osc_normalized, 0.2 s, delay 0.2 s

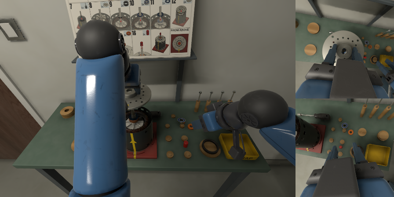R 411 -47 936, 56 13 -82, 23 -97 0, 50. L 471 195 1057, 57 -7 -82, -12 -99 0, 50. Base. Camera 105 140 1314, 77 -1 -64, -5 -100 -5

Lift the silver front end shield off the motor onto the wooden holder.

[0.000, 0.000, 0.000, 0.000, 0.000, 0.000, -0.06, 0.000, 0.000, 0.000, 0.000, 0.000, 0.000, 0.15, 0.000, 0.000, 0.000]
